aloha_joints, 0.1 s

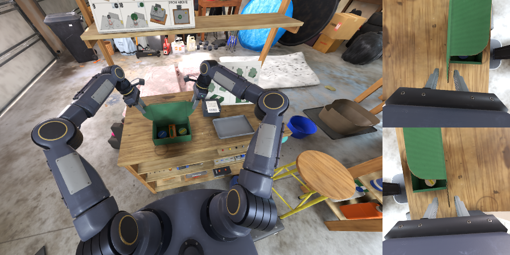R joints 21 56 59 61 -48 84 -58, 605 -143 1055, 2 31 -95, 100 -7 0, 40. L joints 16 60 57 50 -48 90 -70, 626 143 1055, -2 -31 -95, -100 8 0, 36. Torso joints 554. Base. Head -12 52. Camera 48 -15 1561, 61 -12 -79, -20 -98 0
[0.275, 1.045, 0.989, 0.866, -0.835, 1.564, -1.228, 0.33, 0.366, 0.979, 1.033, 1.061, -0.837, 1.465, -1.013, 0.36, 0.554, 0.000, 0.000, 0.000, -0.202, 0.902]

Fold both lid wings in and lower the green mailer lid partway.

[0.276, 1.045, 0.988, 0.869, -0.835, 1.560, -1.219, 0.00, 0.364, 0.979, 1.032, 1.059, -0.837, 1.466, -1.014, 0.00, 0.554, 0.000, 0.000, 0.000, -0.202, 0.901]
